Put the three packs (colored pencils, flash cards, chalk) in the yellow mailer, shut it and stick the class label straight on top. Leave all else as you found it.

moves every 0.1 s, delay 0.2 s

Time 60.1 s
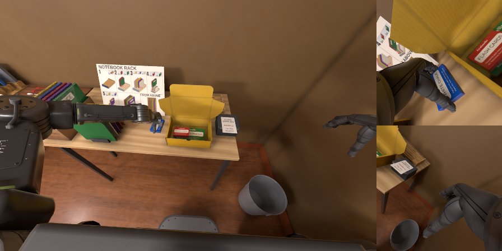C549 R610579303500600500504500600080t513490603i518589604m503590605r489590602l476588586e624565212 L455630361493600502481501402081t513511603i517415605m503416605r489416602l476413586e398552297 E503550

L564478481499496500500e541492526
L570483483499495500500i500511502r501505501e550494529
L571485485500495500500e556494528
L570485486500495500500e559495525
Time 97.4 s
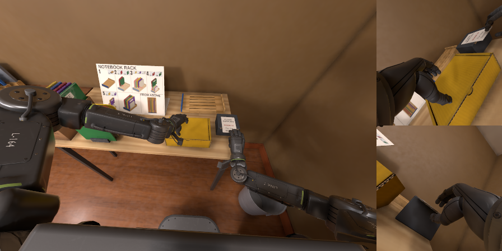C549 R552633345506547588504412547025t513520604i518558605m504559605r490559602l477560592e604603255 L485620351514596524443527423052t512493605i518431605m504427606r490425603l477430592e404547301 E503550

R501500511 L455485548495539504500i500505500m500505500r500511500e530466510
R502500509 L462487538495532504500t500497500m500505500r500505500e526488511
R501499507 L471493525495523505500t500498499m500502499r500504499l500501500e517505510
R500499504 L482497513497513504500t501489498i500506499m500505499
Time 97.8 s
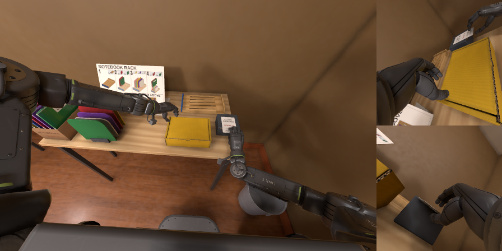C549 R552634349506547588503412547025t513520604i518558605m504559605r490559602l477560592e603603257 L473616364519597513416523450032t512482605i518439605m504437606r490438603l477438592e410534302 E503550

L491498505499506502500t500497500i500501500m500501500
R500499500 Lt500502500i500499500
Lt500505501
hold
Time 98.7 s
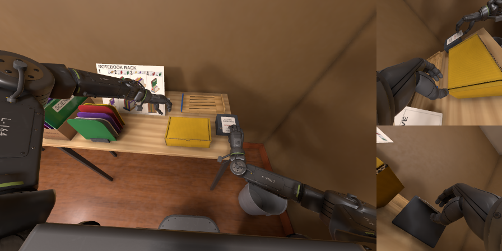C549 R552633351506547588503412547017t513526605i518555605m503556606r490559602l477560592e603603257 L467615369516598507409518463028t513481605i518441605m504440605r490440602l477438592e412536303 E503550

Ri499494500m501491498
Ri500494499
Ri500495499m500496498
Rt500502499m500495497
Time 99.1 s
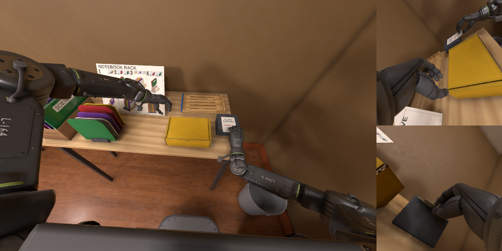C549 R552633351506547588503412547000t514533605i518547605m504546605r490559602l477560592e603603257 L467615369516598507409518463028t513481605i518441605m504440605r490440602l477438592e412536303 E503550

Rt499503498i499496499m500493496
Ri499494499m500493497
Rt499505497i499493498m500493497
Rt499508497m500493497
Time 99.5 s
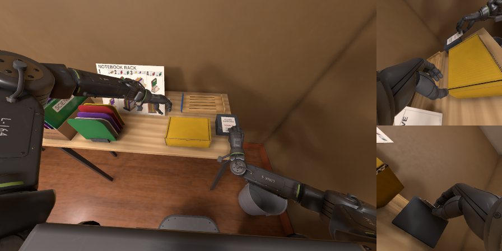C549 R552633351506547588503412547000t514532604i517544605m503544604r490559602l477560592e603603257 L467615369516598507409518463028t513481605i518441605m504440605r490440602l477438592e412536303 E503550

R500500498t499512496i500497498
hold
R500497497 Lt500494500i500504500m500505500r500504500l500505500
R500490496t498504500i501500500m502500500
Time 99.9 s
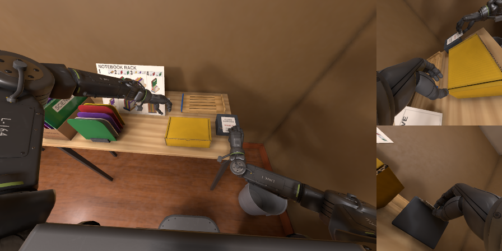C549 R552633351506547588503412547000t513532604i517543604m502544604r490559602l477560592e603603258 L467615369516598507409518463028t513481605i518441605m504440605r490440602l477438592e412536303 E503550

R500481494t499505500m502500499 Lt500494500i500504500m500505500r500504500l500505500
R500471492t498505499 Lt500495500i500504500m500505500r500504500l500505500
R500462491t499506498i500498499m501499498 Lt500495500i500504500m500505500r500504500l500505500
R498454492t499505497i499497498m501497498e514483500 Lt500495500i500504500m500505500r500504500l500505500
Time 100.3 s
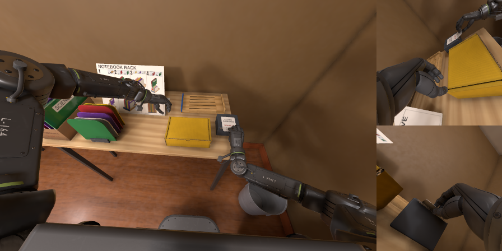C549 R552630350506547588503412547000t512535605i518545605m504545604r490559602l477560592e605601256 L467615369516598507409518463017t513475605i518445605m504446605r490444602l477444592e412536303 E503550

R490452494t499503497i498496498m500496498e508486505 Lt500495500i500504500m500505500r500504500l500505500
R475454496e498495512 Lt500495500i500504500m500505500r500504500l500505500
R457461498e482511519 Lt500494500i500505500m500505500r500504500l500505500
R440469500e463529521 Li500505500m500505500r500504500l500505500
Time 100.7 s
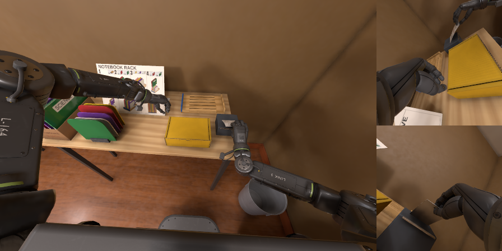C549 R550616348506547588503412547000t511534604i517544604m504544603r490559602l477560592e608597257 L467615369516598507409518463005t513469605i518450605m504452606r490449602l477450592e412536303 E503550

R432477503500499500500e448541519 Li500505500r500504500
R429485505e438545515 Lt500497499i500503500m500501499r500505500
R432492507e435540513 Lt500490496i500504498m500503498
R436498508501499500500e437530515 Lt501483493i499508496m500504498
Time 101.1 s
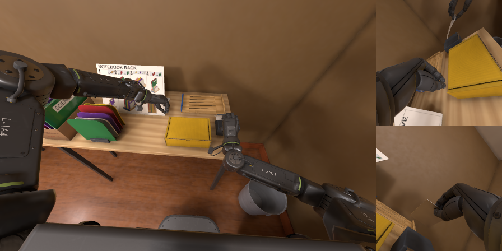C549 R529606349505547588503412547000t510533603i516543604m504543603r490559602l477560592e594608264 L467615369516598507409518463000t513465605i518455606m504457605r490455602l477456592e412536303 E503550

R439502509e437524512 Lt501488496i499506498m500503499
R441505510e438520509 Lt501496499i500502499m500501500
R447506509 Lt501497499i500503499
R457505508 Lt500497499i500502499
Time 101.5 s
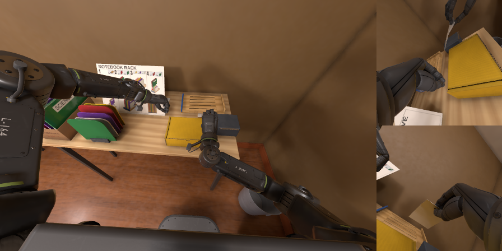C549 R511605351505547588503412547000t510533603i516543604m504543603r490559602l477560592e573617267 L467615369516598507409518463000t512461604i517454606m503458605r490458602l477456592e412536303 E503550

R471503505 Li500503499
R484502502
R494501500
Li499503499
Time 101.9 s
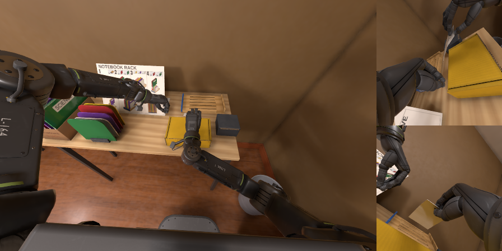C549 R498607354505547588503412547000t510533603i516543604m504543603r490559602l477560592e562619269 L467615369516598507409518463000t512462604i518454606m503457605r490458602l477456592e412536303 E503550

R501499499
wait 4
R502500499 L502499498
hold
hold
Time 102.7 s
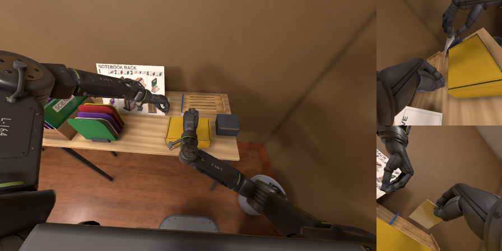C549 R497607354505547588503412547000t510533603i516543604m504543603r490559602l477560592e561619269 L467615369516598507409518463000t512462604i518454606m503457605r490458602l477456592e412536303 E503550

L501499499
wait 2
R501507498500498501500
R502515497500495502500
R502521495
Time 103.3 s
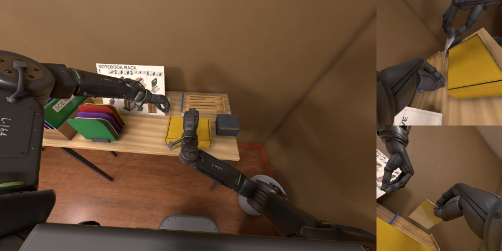C549 R497608354504547588503412547000t510533603i516543604m504543603r490559602l477560592e562619269 L467615369516598507409518463000t512462604i518454606m503457605r490458602l477456592e412536303 E503550

R501522493500497502500
R501521490
R500520487
R500520486
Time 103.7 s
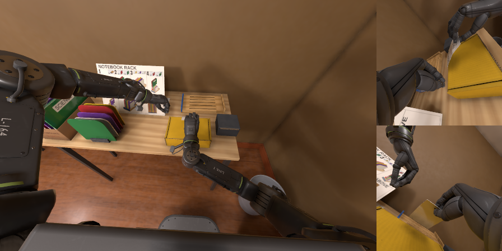C549 R497615353500547588503412547000t510533603i516543604m504543603r490559602l477560592e564620266 L467615369516598507409518463000t512462604i518454606m503457605r490458602l477456592e412536303 E503550

R500520486 L502500499
R500522487e502503493 L509502498
R500522488 L518505497e505508504
R500520491 L529509496e508514507
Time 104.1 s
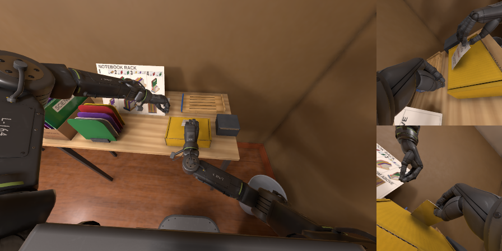C549 R497622348500547588503412547000t510533603i516543604m504543603r490559602l477560592e564622263 L468616369516598507409518463000t512462604i518454606m503457605r490458602l477456592e413536304 E503550

R500518492 L537513495e511519509
R500512495 L542515494e516518510
L543515494
L544515494
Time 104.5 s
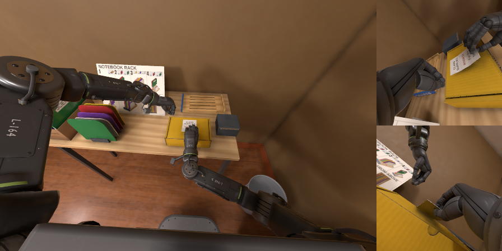C549 R497628346500547588503412547000t510533603i516543604m504543603r490559602l477560592e564623261 L478619368516598506409517463000t512462604i518454606m503457605r490458602l477456592e416540306 E503550

L541515494
L533515495
L523515496
L513515497
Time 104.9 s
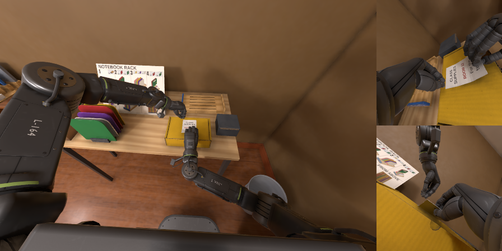C549 R497628346500547588503412547000t510533603i516543604m504543603r490559602l477560592e564623261 L492625366516598506409517463000t512462604i518454606m503457605r490458602l477456592e423544309 E503550

L507516498
L503516498
L501515499
L501510499
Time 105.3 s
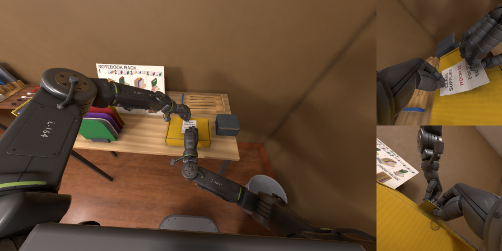C549 R497628346500547588503412547000t510533603i516543604m504543603r490559602l477560592e564623261 L495630366516598507409518463000t512462604i518454606m503457605r490458602l477456592e426548310 E503550

Lt501492497i500506498m500503499
L501506499t502482491i499511495m500506497
Lt504474485i499516492m501508495
Lt504474485
